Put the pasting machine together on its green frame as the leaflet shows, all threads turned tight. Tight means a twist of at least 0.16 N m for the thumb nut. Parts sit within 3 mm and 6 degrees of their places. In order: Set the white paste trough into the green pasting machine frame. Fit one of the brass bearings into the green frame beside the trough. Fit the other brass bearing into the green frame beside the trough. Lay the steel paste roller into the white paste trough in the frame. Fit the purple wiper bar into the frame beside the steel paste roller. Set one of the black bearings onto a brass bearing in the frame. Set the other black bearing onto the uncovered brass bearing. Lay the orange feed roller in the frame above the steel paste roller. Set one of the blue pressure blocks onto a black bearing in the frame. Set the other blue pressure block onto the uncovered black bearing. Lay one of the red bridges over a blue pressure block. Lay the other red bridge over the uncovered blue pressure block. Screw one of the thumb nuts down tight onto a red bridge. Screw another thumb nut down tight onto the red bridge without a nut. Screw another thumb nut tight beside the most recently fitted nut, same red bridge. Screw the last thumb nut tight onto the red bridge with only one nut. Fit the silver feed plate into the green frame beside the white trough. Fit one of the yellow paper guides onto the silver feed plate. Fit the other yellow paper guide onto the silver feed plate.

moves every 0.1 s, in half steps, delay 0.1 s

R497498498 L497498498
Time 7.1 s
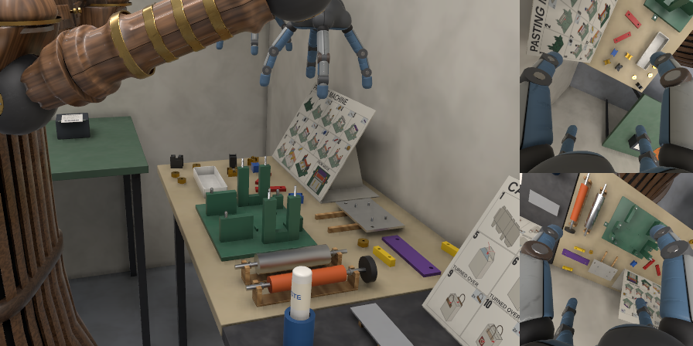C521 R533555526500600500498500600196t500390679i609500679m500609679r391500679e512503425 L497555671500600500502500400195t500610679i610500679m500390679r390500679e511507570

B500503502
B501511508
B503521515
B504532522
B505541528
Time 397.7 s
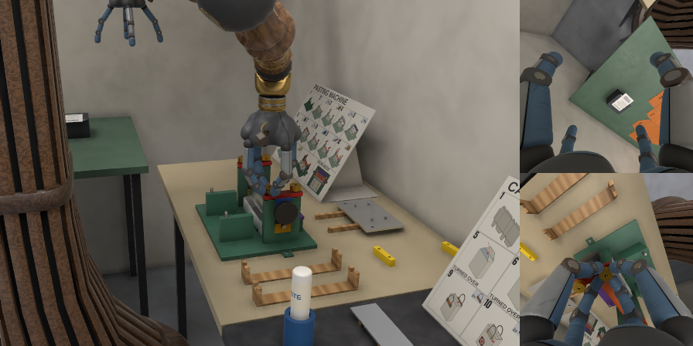C521 R509616523500600500453500588021t500479678i520500679m500520679r480500679e492510426 L383559732500600500531500405195t500610679i610500679m500390679r390500679e475470691

R497498500499604498500e432588499
R496498498499604498500
R496496498500604500500
R497498500500596500500e452560515
R497498500499586498500
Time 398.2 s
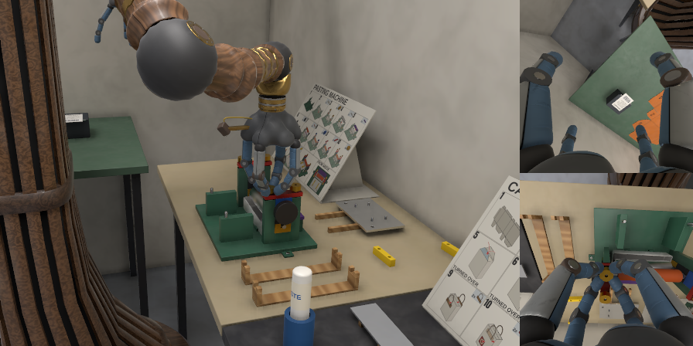C521 R509616523500600500550500587021t500480678i520501679m500521679r480501679e472533426 L383559732500600500531500405195t500610679i610500679m500390679r390500679e475470691

R497496500499582498500
R497496500500590500500
R497498500500600500500
R496498498500604500500
R496496498499602498500
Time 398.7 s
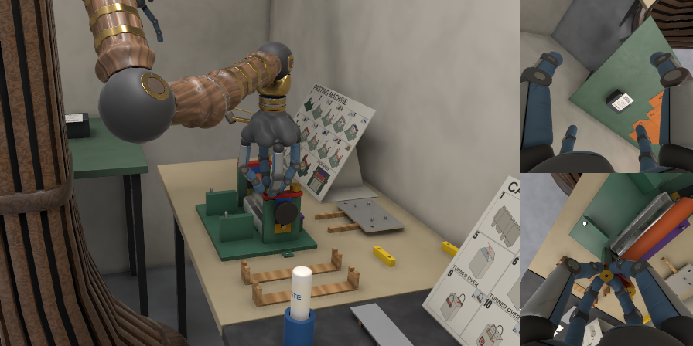C521 R509616523500600500597500526021t500480678i520501679m500520679r480500679e456551433 L383559732500600500531500405195t500610679i610500679m500390679r390500679e475470691

R497498500499602498500
R497498500500602500500i484501491m499485492r514499492
R496496498498598501500
R496496498497594500500e460544564
R497498500499590498500e481522536
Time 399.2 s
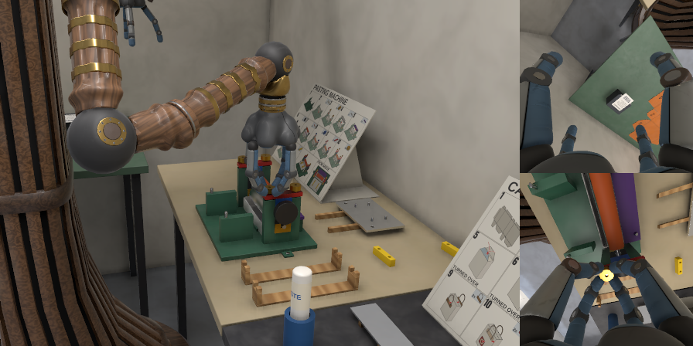C521 R509616523500600501574501433021t500480678i521501679m500520679r480501679e437569451 L383559732500600500531500405195t500610679i610500679m500390679r390500679e475470691

R497496500499588498500e499506511
R496496498500590500500t500505497i491501495m499492496r508500496e505502503
R497498497500590500500t500501500i499500500m500499500r501500500e505500503
R497496497500580500500t500499500i501500500m500501500r499500500e505500503
R497498500500548500500t500499500i501500500m500502500r499500500e504500502
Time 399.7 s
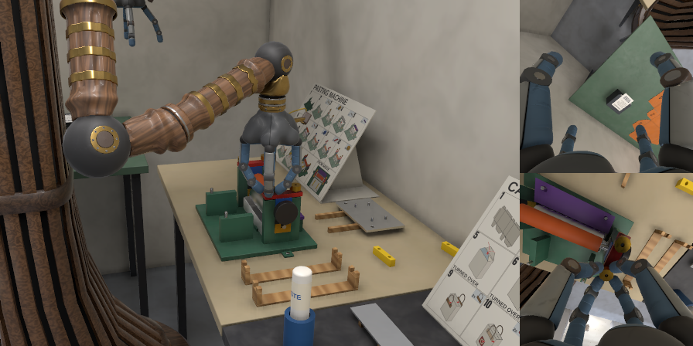C521 R509616523500600500486500401022t500479679i521500679m500521679r480501679e434572455 L383559732500600500531500405195t500610679i610500679m500390679r390500679e475470691

Rt500498499i502501499m500502499r498500499
Rt500498499i502501499m500503499r497500499
Rt500495500i505501500m500506500r494500500
Ri504500500m500505500
R497498497500490500500
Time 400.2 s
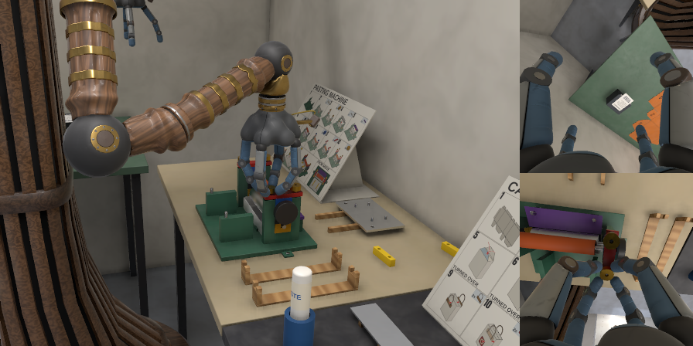C521 R509616523500600500465500406030t500475678i525501679m501525679r476501678e435572455 L383559732500600500531500405195t500610679i610500679m500390679r390500679e475470691

R497498497500452500500
R499500498500414500500r499499500
R500500497500400500500
R500498497502398499500
R499498498503396500500
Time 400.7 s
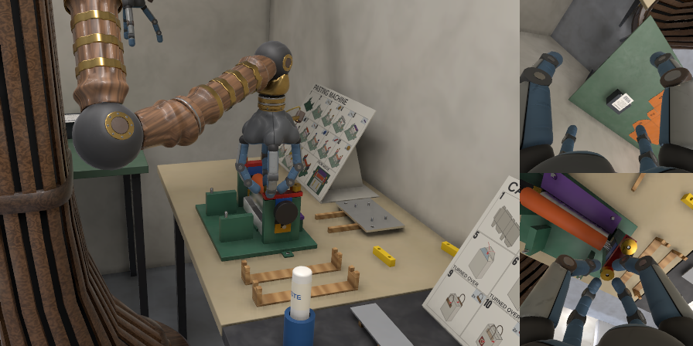C521 R509616523500600499520499402036t500472679i528500679m501528679r472500679e444564444 L383560732500600500531500405195t500610679i610500679m500390679r390500679e475470691

R499498498501398502500
R499498498501398502500e577422451
R499498498501398502500
R499500498501398502500m499500500
R499500498501398502500
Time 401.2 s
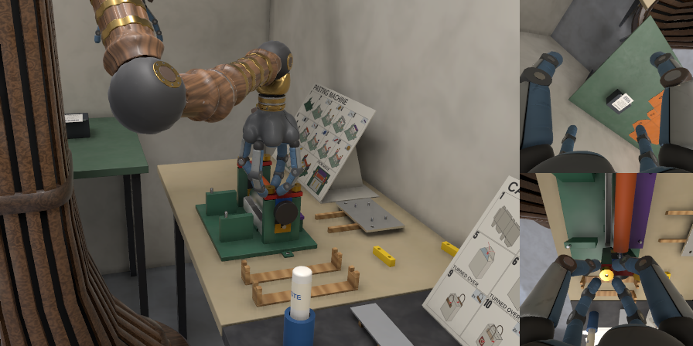C521 R509616523500600499589499455036t500472679i528500679m501528679r472500679e464543429 L383559732500600500531500405195t500610679i610500679m500390679r390500679e475470691

R499498498501400502500
R499498498503400500500e570416489
R499498498503398500500
R499498498500398500500
R497498500500398500500
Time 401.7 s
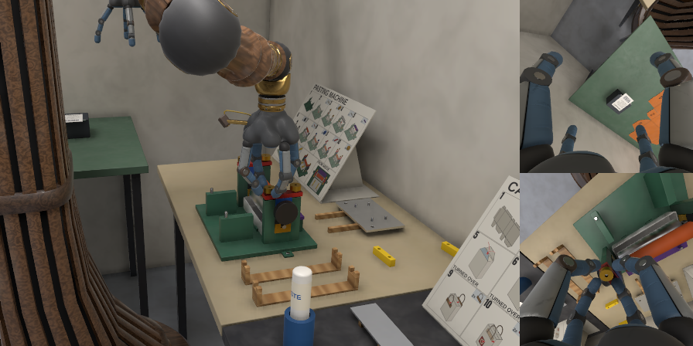C521 R509616523500600500581500558036t500472679i528500679m500528679r472500679e484520425 L383559732500600500531500405195t500610679i610500679m500390679r390500679e475470691

R497498500501398502500
R497498497500398503500
R499498498500398500500e564420534
R498498501500400500500
R497498500500400500500t500503500i497500500m500497500r503500500
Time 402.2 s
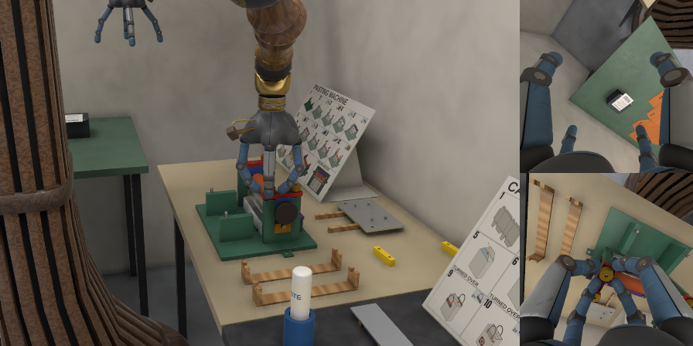C521 R509616523500600500495500600036t500472679i528500679m500528679r472500679e501498430 L383559732500600500531500405195t500610679i610500679m500390679r390500679e475470691

R499498498501398502500t500504500i495500500m500495500r505500500
R499498498501398502500t500504500
R499498498500398500500t500504500i495500500m500495500r505500500e554424564
R499498498500408500500t500504500i495500500m500495500r505500500
R499498498500448500500t500499500i495500500m500495500r505500500e518476529
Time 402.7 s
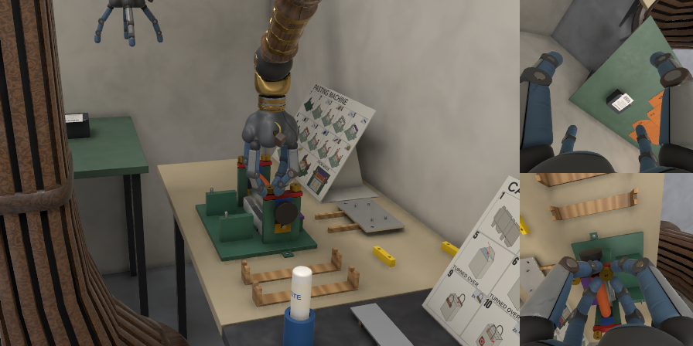C521 R509616523500600500414500551027t500477679i523500679m500523679r477500679e516477444 L383559732500600500531500405195t500610679i610500679m500390679r390500679e475470691

R497498497500484500500t500501500i498499499m500498499r502500499e496508495
Rt500509495i487499492m501488493r512501493
R497500497t500516491i477499485m501478486r523501486
R499500498500502500500t500513492i480500488m501480488r521501487
Rt500512493r520500488
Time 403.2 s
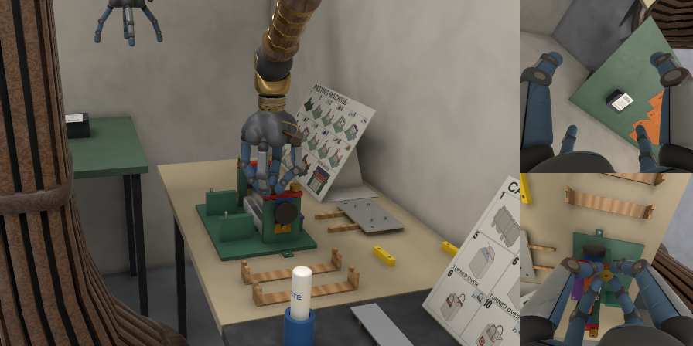C521 R509616522500600500404500529021t500480678i520500678m499520678r480500679e518475446 L383559732500600500531500405195t500610679i610500679m500390679r390500679e475470691

R497498500500512500500t500512494i482500490
R497498497500550500500m500481489
R497498497500588500500
R497498497500604500500t500513493i480500489m500480489r521500488
R497498497500606500500t500515491i477500486m500477486r524500485
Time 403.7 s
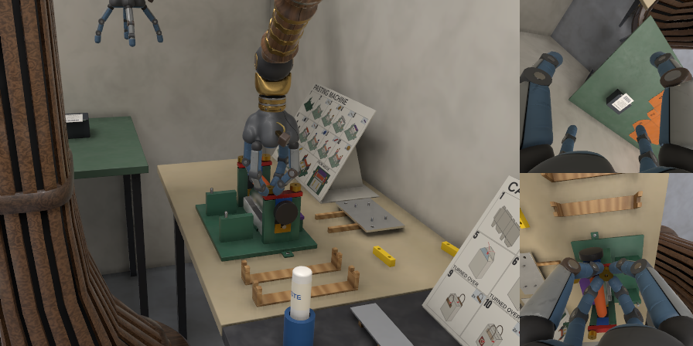C521 R509616523500600500421500562021t500480678i520500678m499520678r480500678e513482439 L383560732500600500531500405195t500610679i610500679m500390679r390500679e475470691

R497498497500606500500t500517490i475500484m500474484r526500483
R497498497499606498500t500518490i474500484m500473483r528500483
R497498497499606498500t500517490
R496498498499606498500e440580478
R497498497500606500500
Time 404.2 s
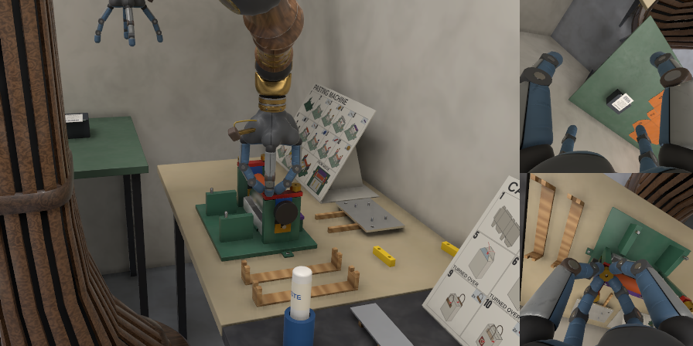C521 R509616522500600500512500599020t500481678i520501678m499520678r480500678e496505427 L383559732500600500531500405195t500610679i610500679m500390679r390500679e475470691

R497498497500606500500
R497498497499606498500
R497498497499598498500
R497498497500572500500e457554506
R497498497500550500500
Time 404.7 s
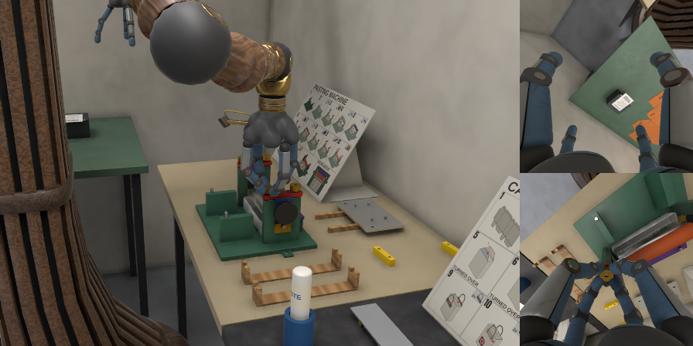C521 R509616523500600500590500543020t500481678i520501678m499520678r481500678e477528425 L383559732500600500531500405195t500610679i610500679m500390679r390500679e475470691

R497498497499540498500
R496498498499538498500
R496498498500538500500
R496498498500538500500i473503483m496473482r526497483
R496498498499538498500
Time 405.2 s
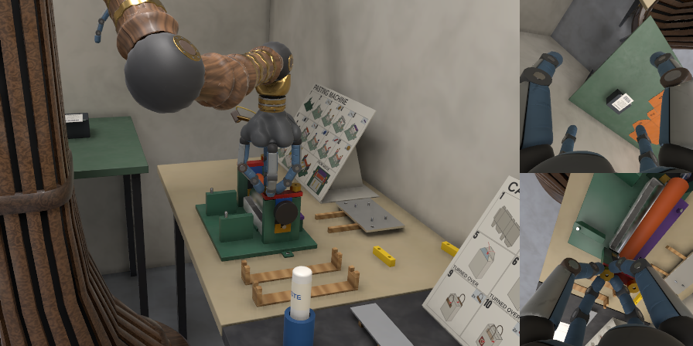C521 R509616522500600500600500505020t500481678i521499678m502520678r481502678e468537426 L383559732500600500531500405195t500610679i610500679m500390679r390500679e475470691

R497498500499536498500i472505483m494473483r525495484
R497496500500526500500
R499498498500518500500i472506483m493472483r525494484
R499498498500514500500
R497496500500514500500i472507483m492473483
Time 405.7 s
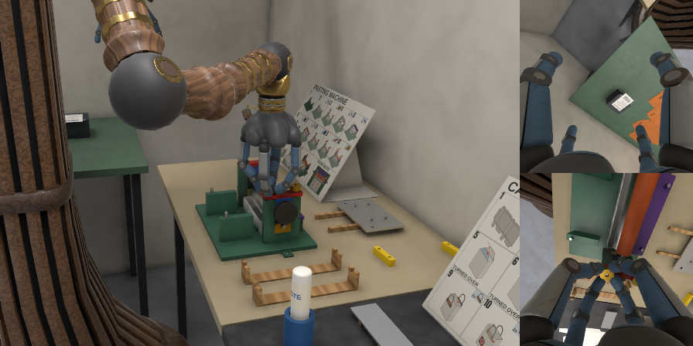C521 R509616522500600500597500474020t500480678i521498679m503520678r482502678e462543429 L383559732500600500531500405195t500610679i610500679m500390679r390500679e475470691

R499500498500496500500
R499500498i472508483m491473483r525492484
Rt501517490i472509483m491472482
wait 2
Rt500511494i483504490m496483490r516496491
Rt500502499i497501499m499497499r503499499
Rt500499500i501500500m500501500r499500500
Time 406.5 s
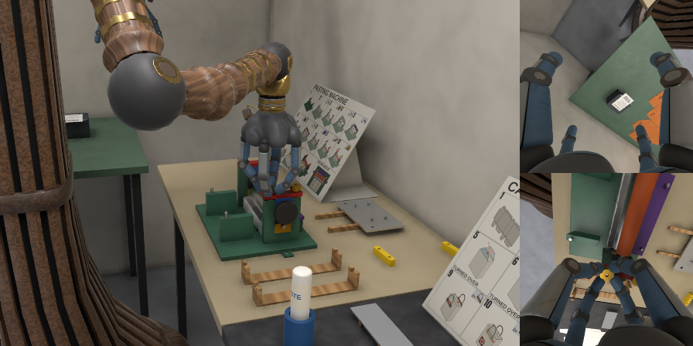C521 R509616522500600501597500475021t500480678i521499679m503520678r481502678e462543429 L383559732500600500531500405195t500610679i610500679m500390679r390500679e475470691

Rt500499500i501500500m499501500r499500500
Rt500498499i501501499m499502499r498500499
Rt500498499i502501499m499502499r498499499
Rt500497500i503501500m499503500r497499500
hold
Rr497499500
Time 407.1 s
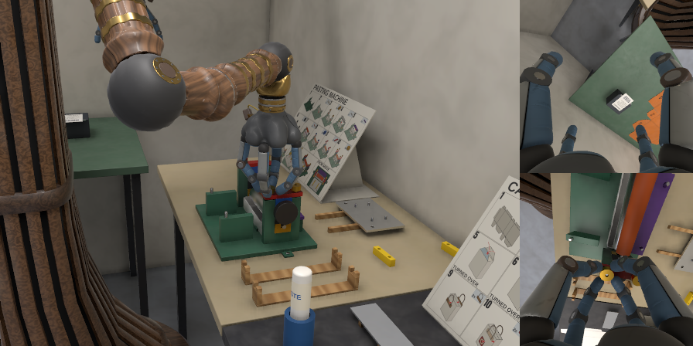C521 R509616522500600500596500474030t500475678i526499679m502525678r477502678e462544429 L383559732500600500531500405195t500610679i610500679m500390679r390500679e475470691

Rm499502500r497499500
R497496500t500499501i501501500r497499501
R497490500t500498501m498501500
R500478500
R504460502500498500500r500499500
R514454509500490500500t500495500i505500500m500505501r496499500
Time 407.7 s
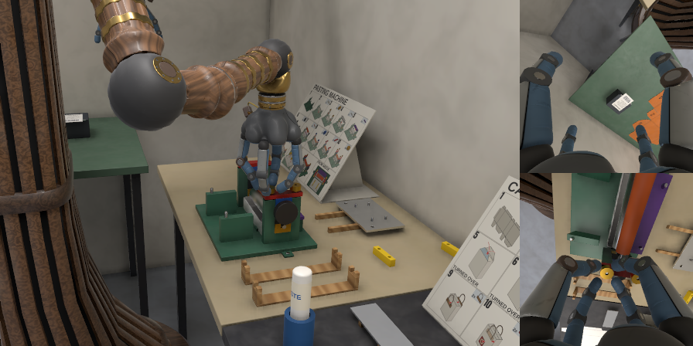C521 R509615522500600500596500473033t500474679i527500679m500526678r473501679e463543429 L383559732500600500531500405195t500610679i610500679m500390679r390500679e475470691

R534466521500480500500t500490500i510500500m500510501r490500500
R551482530500472500500t500486500i515500500m500515500r485500500
R560494535500466500500t500484500i517500500m500517500r482500500
R561498537500462500500t500483500i518500500m500518500r482500500e577474533
R561498537502462499500t500483500i518500500m500519500r482500500e576470535
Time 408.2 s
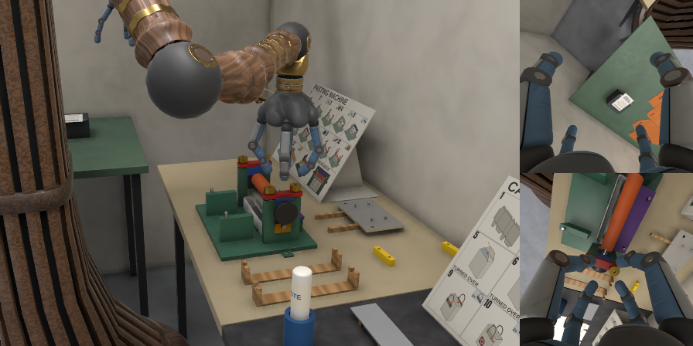C521 R520606529499600500600501494063t500458679i541500679m500541679r459500679e477539434 L383559732500600500531500405195t500610679i610500679m500390679r390500679e475470691

R563498535500464497500t500483500i519500500m500519500r482500500
R561500537502464499500t500483500i519500500m500518500r481500500
R561498537502464499500t500483500i518500500m500518500r481500500
R563498538502464499500t500483500i518500500m500518500r482500500
R560502535500464497500t500483500i518500500m500518500r482500500e557470546
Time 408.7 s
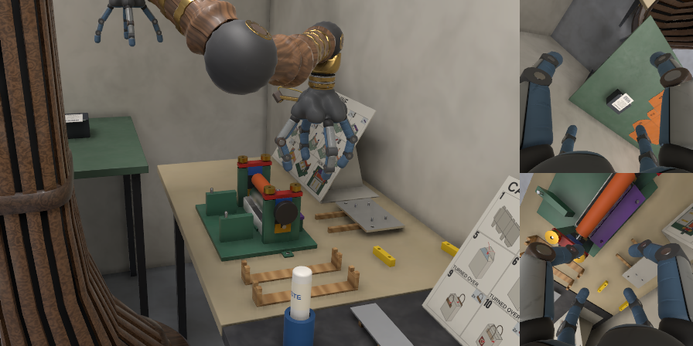C521 R538606539499600500595501530119t500430679i569500679m500569679r431500679e496532444 L383559732500600500531500405195t500610679i610500679m500390679r390500679e475470691

R555506532500468497500t500483500i518500500m500518500r482500500
R547510526502472499500t500485500i516500500m500516500r484500500
R536516519502478499500t500490500
R531530518502480499500
R541552525502476499500
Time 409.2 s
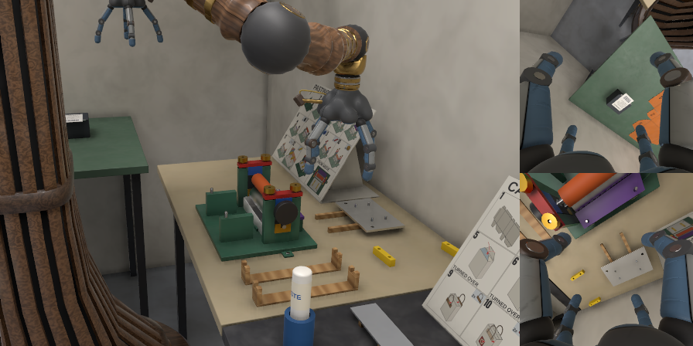C521 R553609548499600500582501557170t500405679i595500679m500595679r405500679e508526455 L383560732500600500531500405195t500610679i610500679m500390679r390500679e475470691

R553568533500468497500e533506564
R561576537500464497500e534504574
R563576535500464497500e529510581
R560576535500466497500e524514585
R551568530502470499500e519514579
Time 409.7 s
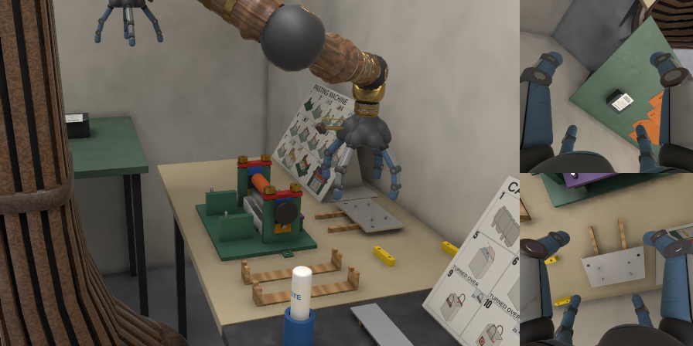C521 R569628557499600499561501579173t500403679i596500679m500596679r404500679e516528472 L383559732500600500531500405195t500610679i610500679m500390679r390500679e475469691

R536552519500478497500
R518534508502488496500
R504516502
hold
hold
